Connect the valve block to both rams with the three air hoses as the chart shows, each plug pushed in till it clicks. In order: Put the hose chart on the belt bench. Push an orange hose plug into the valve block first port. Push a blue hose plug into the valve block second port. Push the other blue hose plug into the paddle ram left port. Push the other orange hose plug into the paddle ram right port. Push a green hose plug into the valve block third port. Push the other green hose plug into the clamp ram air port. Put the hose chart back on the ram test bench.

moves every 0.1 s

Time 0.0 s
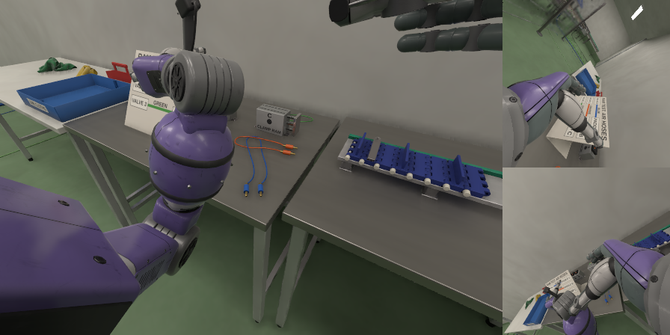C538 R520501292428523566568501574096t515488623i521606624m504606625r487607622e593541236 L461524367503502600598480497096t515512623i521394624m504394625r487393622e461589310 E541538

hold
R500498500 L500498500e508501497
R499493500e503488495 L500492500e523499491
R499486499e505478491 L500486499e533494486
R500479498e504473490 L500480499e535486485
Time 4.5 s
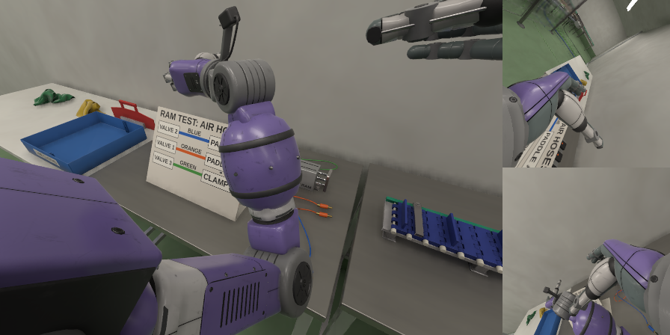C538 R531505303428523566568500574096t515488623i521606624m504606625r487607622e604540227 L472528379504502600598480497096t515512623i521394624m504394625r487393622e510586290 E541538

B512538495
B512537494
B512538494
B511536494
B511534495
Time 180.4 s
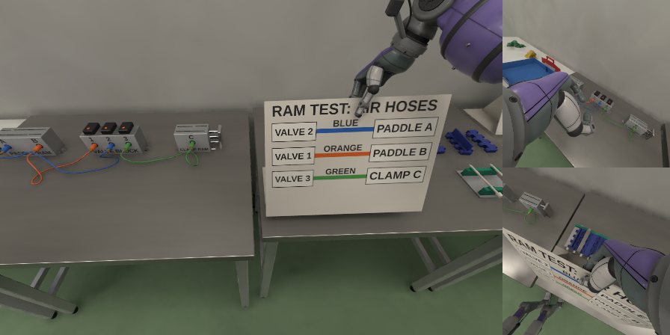C547 R561571360470576442488557581000t516539623i521551624m506551624r488549621e601535298 L389538305541571558581500442014t517473606i517432608m507456575r490460566e384566219 E480547

R500498500
hold
hold
R499496494
R496493488
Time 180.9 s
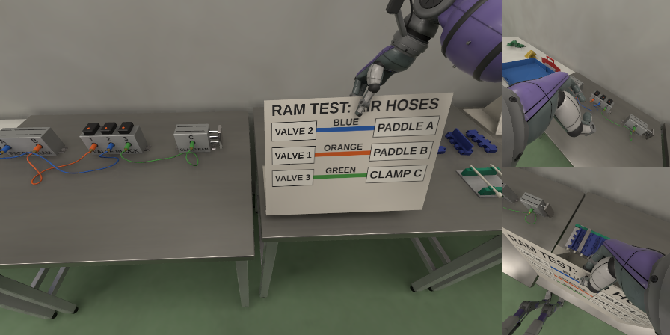C547 R560571359470576442488558581000t516539623i521551624m506551624r488549621e601535298 L389539305541571558581500442014t517473606i517432608m507456575r490460566e384566218 E480547

R487493489499499500500
R476494493498498500500
R462494495497497500500
R452493493496497501500e484500515
R448493491496497501500e481498517
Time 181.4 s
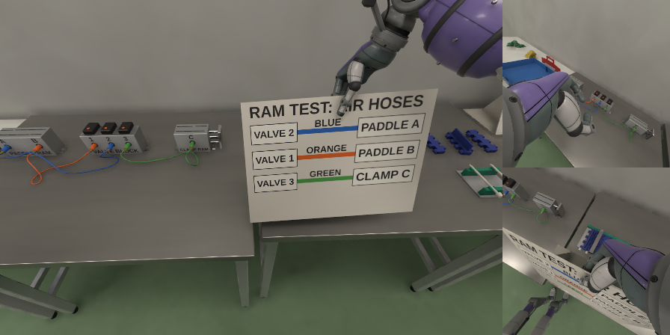C547 R545567354472573438484560578000t516539623i521551624m506551624r488549621e598535301 L389539305541571557581500442014t517473606i517432608m507456575r490460566e384566218 E480547

R449494489496497500500
R449495488497498500500
R449497487497498501500
R449497485497498501500
R450499483
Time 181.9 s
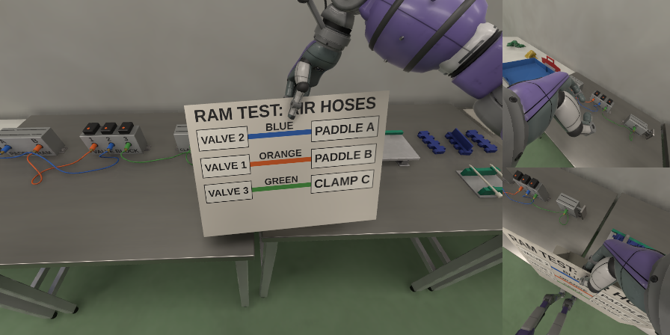C547 R517565348475570433481564574000t516539623i521551624m506551624r488549621e586536310 L389539305541571558581500442014t517473606i517432608m507456575r490460566e384566218 E480547

R451500482499499501500
R453502482499499501500
R459502484499499501500
R469502488e483499508
R478502491
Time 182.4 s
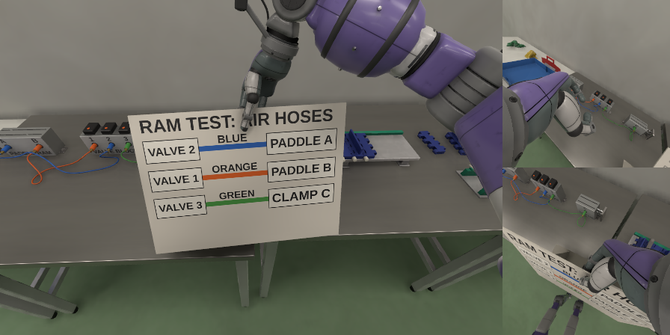C547 R494566339475569432479564573000t516539623i522551624m506551624r488549621e575537316 L389539305541571558581500442014t517473606i517432608m507456575r490460566e384566218 E480547

R486501494
R493500497
Ri497476487m499489494r500495497
hold
R500499500
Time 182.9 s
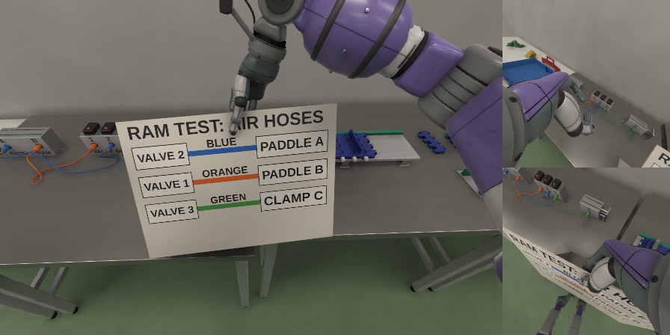C547 R490566337475569432479564573000t516539623i521551625m504550623r488548621e572537317 L389538305541571558581500442014t517473606i517432608m507456575r490460566e384566218 E480547

R500499500499499500500i497476486m501491495r501496498
hold
B501501500
B504504500
Rm500490494 B507509500
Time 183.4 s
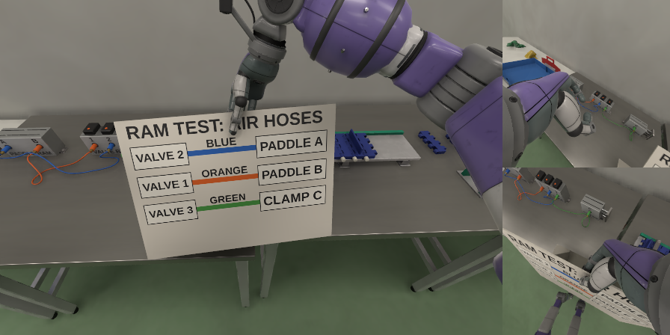C547 R490566337475569432478565573000t516539623i522551625m505551624r488549621e572537317 L389538305541571558581500442014t517473606i517432608m507456575r490460566e384566219 E480547

B510514501
B513518501
Rm497487492 B517521501
B520525501
Rm498488493 B522528501
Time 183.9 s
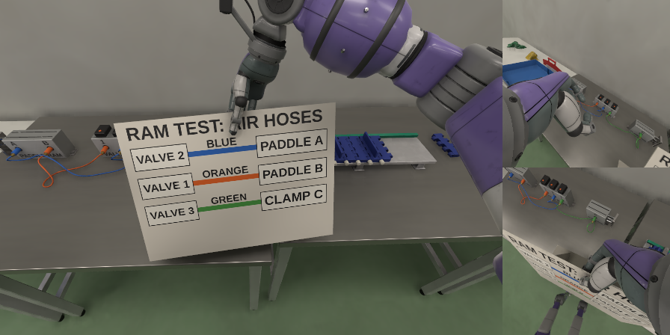C547 R490566337475569432478565573000t516539623i522551624m505550623r488549621e570537318 L389538305541571558581500442014t517473606i517432608m507456575r490460566e382566219 E480547

Rm501492496 B524532502
B526534502
B527536502
B528537501
B529538501
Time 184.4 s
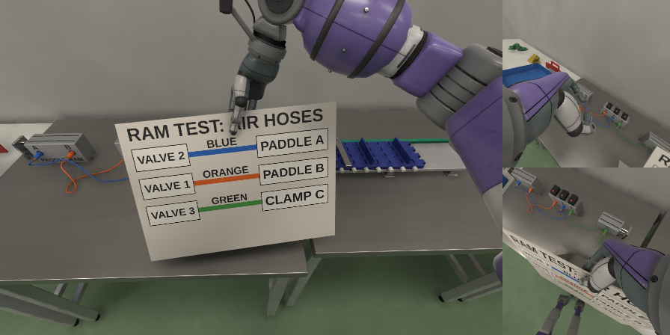C547 R490566337475569432478565573000t516539623i521551625m503550623r488549621e572537317 L389538305541571558581500442014t517473606i517432608m507456575r490460566e384566219 E480547

B529537502
B529538502
B529537502
B528536501
B526534502
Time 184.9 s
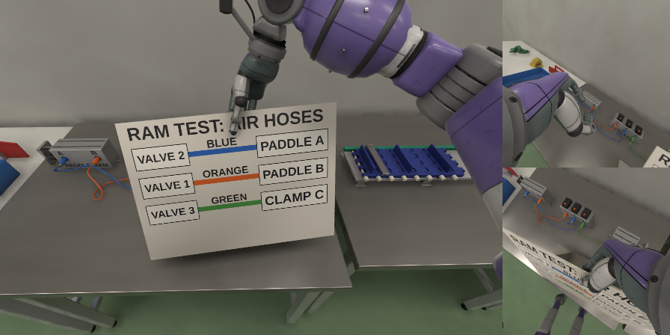C547 R490566337475569432478565573000t516539623i521551624m503550623r488549621e572537317 L389538305541571558581500442014t517473606i517432608m507456575r490460566e384566218 E480547

B523531502
B522529501
B519525501
B517521501
B514517501
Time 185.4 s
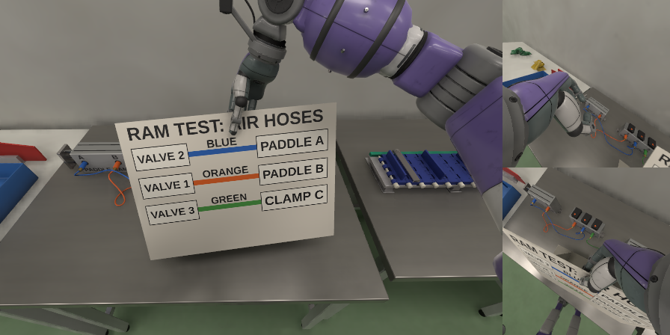C547 R491566337475569432478565573000t516539623i521551624m503550623r488549621e573537317 L389539305542570558581500442014t517473606i517432608m507456575r490460566e384566218 E480547

B511513500
B507509500
B503504500
hold
hold
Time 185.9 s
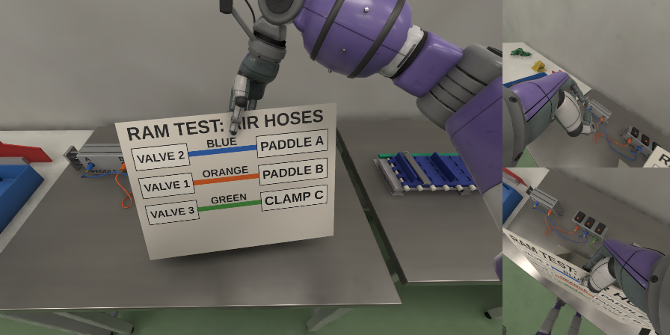C547 R491566337475569432478565573000t516539623i521551624m503550623r488549621e573537317 L389539305542570557581500442014t517473606i517432608m507456575r490460566e385566218 E480547

Rt504538478i497476486m502491495r501497499
hold
hold
hold
hold
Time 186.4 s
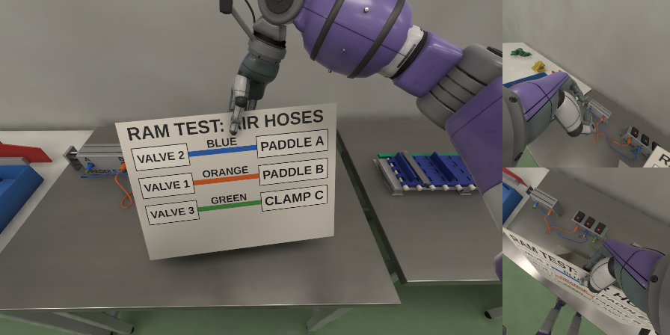C547 R490566337475569432478565573000t515539623i521551624m502550623r488549621e572537317 L389538305541571558581500442014t517473606i517432608m507456575r490460566e384566218 E480547

R490499496
R477500491
R464502487500501501500
R456506484
R455510485500500501500
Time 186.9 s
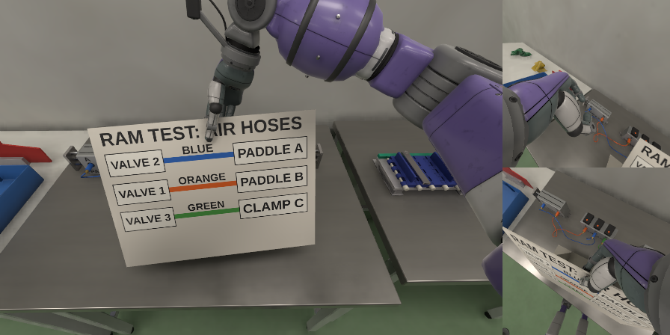C547 R477568333474569432478564573000t515539623i521551624m502550623r488549621e563538320 L389538305541571558581500442014t517473606i517432608m507456575r490460566e384566219 E480547

R453513487501499502500
R452515489502499502500
R455515490502499502500
R461513492502499502500
R469510494502499502500
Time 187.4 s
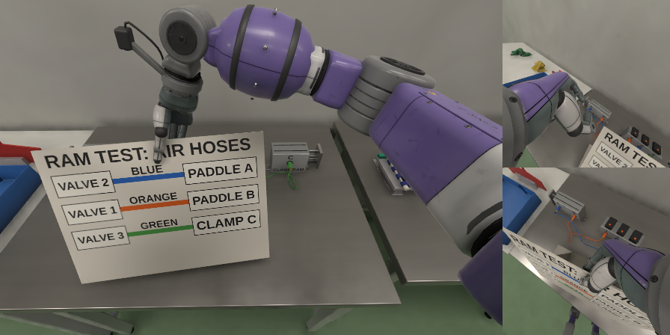C547 R453575327474570434474561575000t515539623i521551624m502550623r488549621e544541322 L389538305541571558581500442014t517473606i517432608m507456575r490460566e384566218 E480547

R479506496t503537478i498475485m503490494
R486503497501500501500
R493501499
hold
Rm500491495
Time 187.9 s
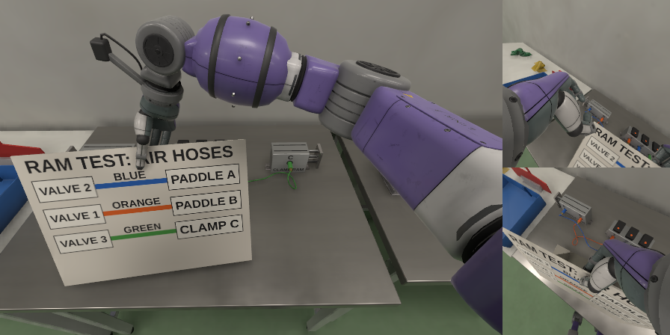C547 R446577326473571435473559576000t515539623i520551624m505550623r488549621e538542321 L389538305541571558581500442014t517473606i517432608m507456575r490460566e384566219 E480547

hold
hold
hold
R501499499
hold
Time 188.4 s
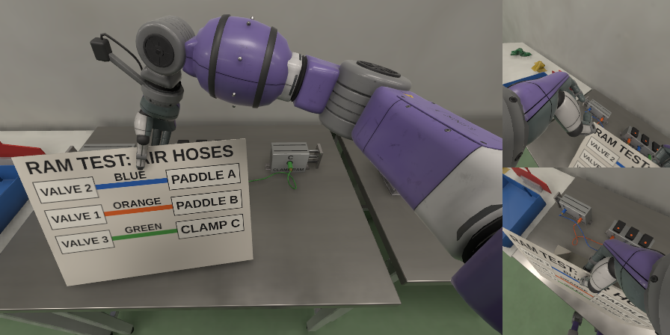C547 R446577326473571435473559576000t515539623i520551624m503550623r488549621e539542321 L389538305541571558581500442014t517473606i517432608m507456575r490460566e384566218 E480547

hold
hold
R501501504
R501503508
R502505510
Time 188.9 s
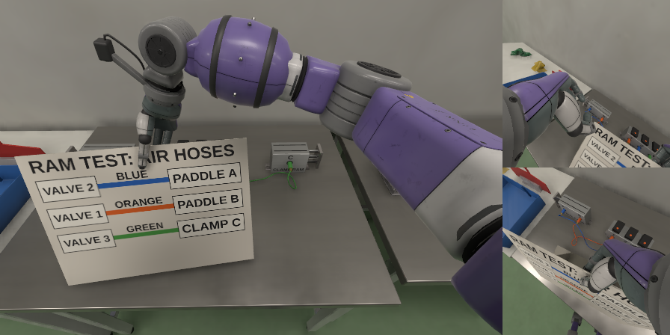C547 R446578327473571435473559576000t515539623i520551624m503550623r488549621e539542321 L389538305541571558581500442014t517473606i517432608m507456575r490460566e384566219 E480547

R502506511500501500500
R502506511
R501504509
R501503507
R501502505
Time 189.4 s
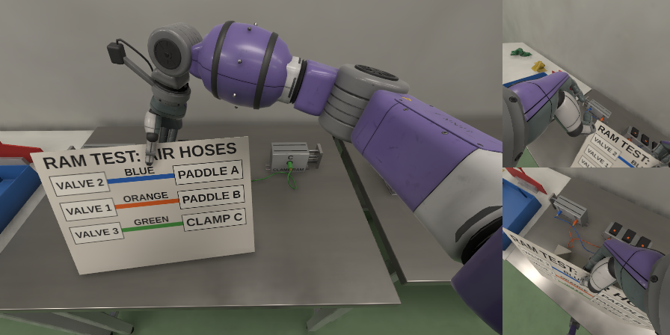C547 R447581332473571435474559576000t515539623i520551624m503550623r488549621e538543321 L389538305541571558581500442014t517473606i517432608m507456575r490460566e384566218 E480547

hold
hold
hold
R500500501
R499501503500501500500
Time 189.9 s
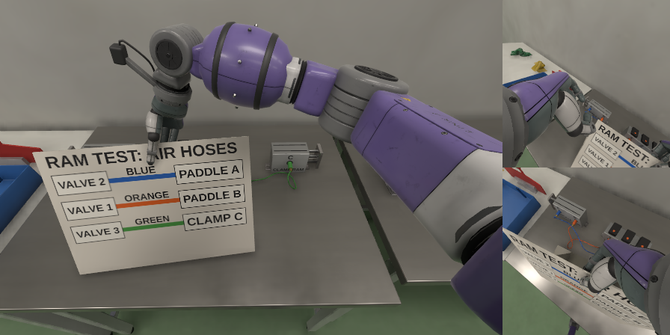C547 R447582333473571435474559576000t515539623i520551624m503550623r488549621e538544321 L389538305541571558581500442014t517473606i517432608m507456575r490460566e384566218 E480547

R499502505
R500502505
R500502505
R500501505
R500502505
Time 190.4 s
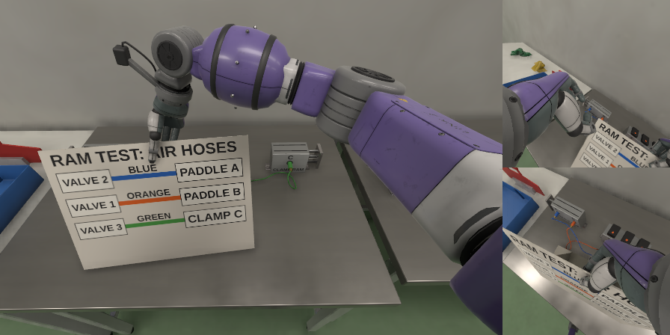C547 R447583336472571436475559577000t515539623i520551624m503550623r488549621e537544321 L389538305541571558581500442014t517473606i517432608m507456575r490460566e384566218 E480547

R500502505
R500502505
R500502505
R500502505
R500503503
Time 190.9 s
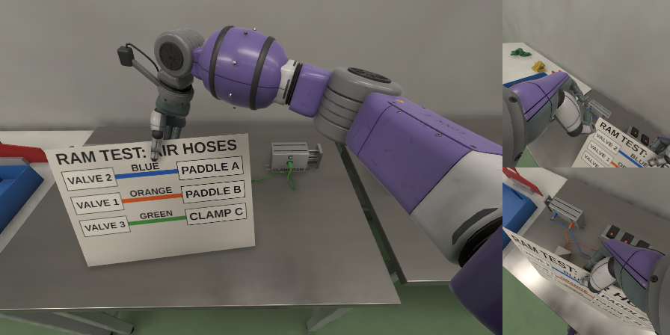C547 R447584338472571436475559577000t515539623i520551624m503550623r488549621e536544321 L389538305541571558581500442014t517473606i517432608m507456575r490460566e384566218 E480547

R500503501
R500504500
R500499500
hold
hold
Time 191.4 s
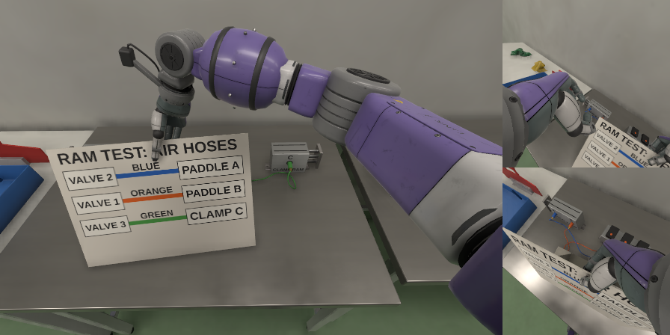C547 R447585339472571436475559577000t515538623i520551624m503550623r488548621e536544321 L389539305541571558581500442014t517473606i517432608m507456575r490460566e384566218 E480547

hold
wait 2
R500500500t501522491i499485493m501495498r500499499
Rt500502500i500499500m500499500r500499500
Rt500499500i499501500m500501500r500501500
Rt499499499i498501499m500502499r500502500
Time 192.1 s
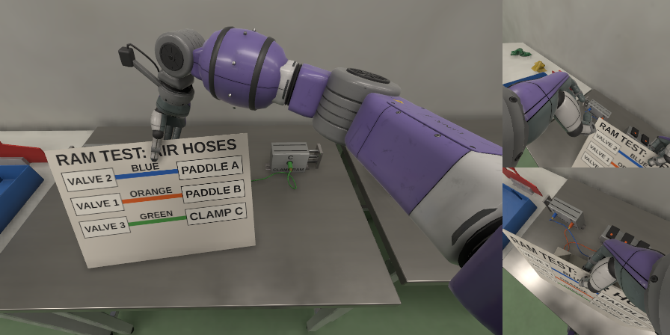C547 R447585339472571436475559577000t515536624i521552625m503551624r488549621e536544321 L389538305541571558581500442014t517473606i517432608m507456575r490460566e384566219 E480547

R501500500t500499499i499502499m500502499r500503500
Rt500499499i499502500m500503500r500503500
Rt500493500i500510500m500510501r500512500
Rt500488501i500515501m500516502r500517500
Rt500490501i501513501
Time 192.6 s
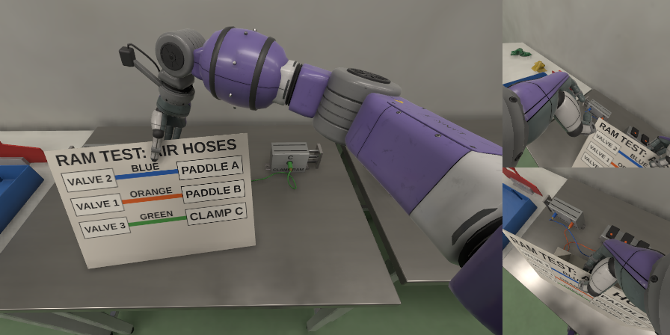C547 R447585339472571436475559576018t515529623i520562625m503562624r488561621e536544321 L389538305541571558581500442014t517473606i517432608m507456575r490460566e384566219 E480547

Rt500495501r499509501
Rm501503500
Rm501501500
hold
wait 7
R500498501
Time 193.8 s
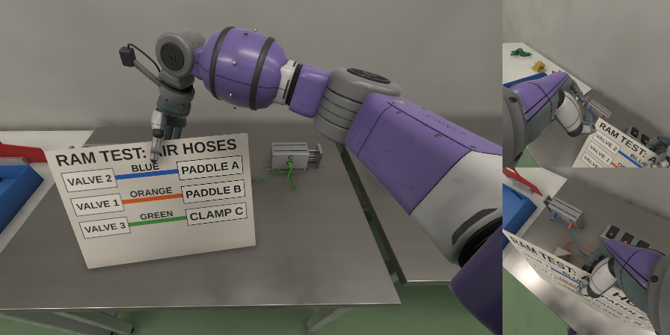C547 R447585339472571436475559576030t515524624i521569625m504569625r487570622e536544321 L389538305541571558581500442014t517473606i517432608m507456575r490460566e384566219 E480547

R499496502
R499490505
R499482510
R499473515
R499464518
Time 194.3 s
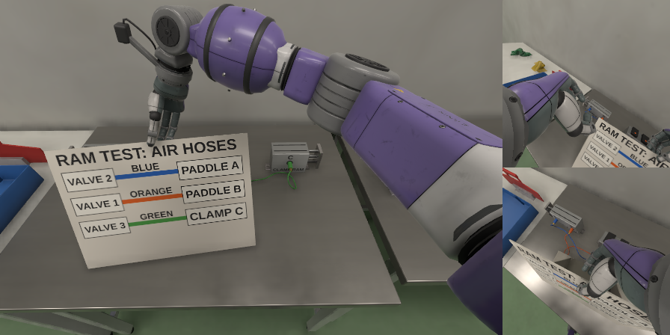C547 R446575344472571436475559576030t515524624i521569625m504569625r487570622e533540321 L389538305541571558581500442014t517473606i517432608m507456575r490460566e384566219 E480547

R504461513
R513466500
R520471490
R522473485
R521475486
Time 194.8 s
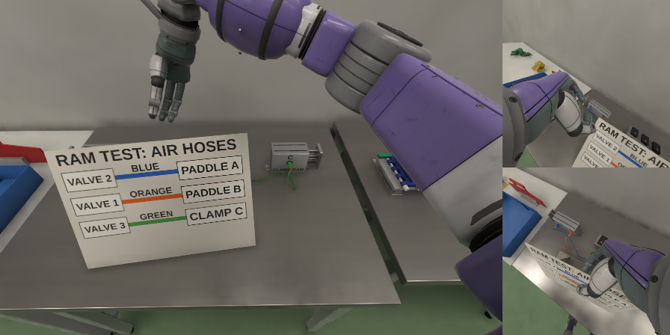C547 R454558341472572436475559577030t515524624i521569625m504569625r487570622e539532322 L389538305541570558581500442014t517473606i517432608m507456575r490460566e384566218 E480547

R518479488
R513484491
R509489493
R505493496
hold
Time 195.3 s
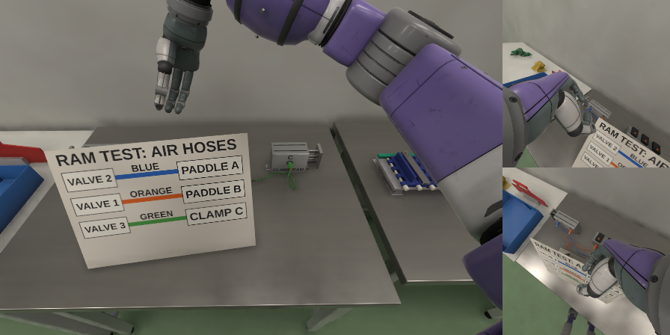C547 R460552338472571436475559577030t515524624i521569625m504569625r487570622e546529322 L389538305541570558581500442014t517473606i517432608m507456575r490460566e384566219 E480547

hold
R500500500
hold
hold
hold
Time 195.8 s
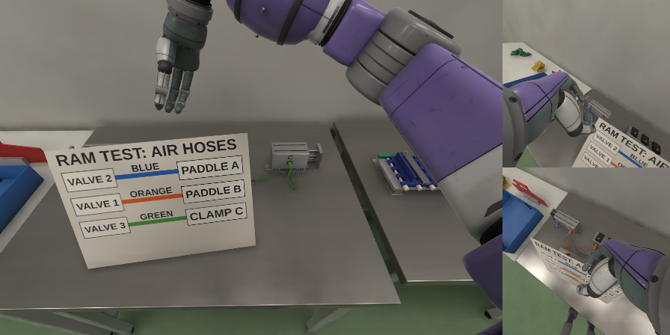C547 R460552338472571436475559576030t515524624i521569625m504569625r487570622e546529322 L389538305541571558581500442014t517473606i517432608m507456575r490460566e384566219 E480547

hold
hold
hold
hold
hold
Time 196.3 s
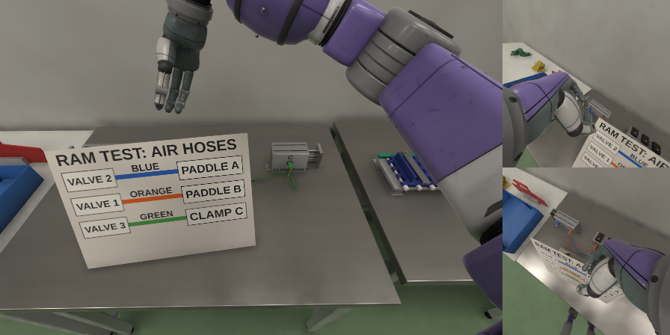C547 R460552338472571436475559576030t515524624i521569625m504569625r487570622e546529322 L389538305541571558581500442014t517473606i517432608m507456575r490460566e384566219 E480547

done
